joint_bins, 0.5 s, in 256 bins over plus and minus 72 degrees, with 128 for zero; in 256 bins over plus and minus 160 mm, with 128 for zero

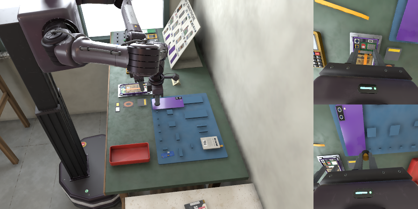R joints 98 39 -124 111 -61 -4 -12, 412 -171 75, 0 0 -100, -15 -99 0, 16. L joints 75 14 -106 102 -72 -26 -12, 372 1 34, 14 -1 -99, -14 -99 0, 44. Torso joints 836. Base. Camera 209 -1009 947, 16 67 -72, 97 -26 -2

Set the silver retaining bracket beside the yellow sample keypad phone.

128 128 128 128 128 128 128 0 127 127 127 126 129 127 127 102 128 128 128 128
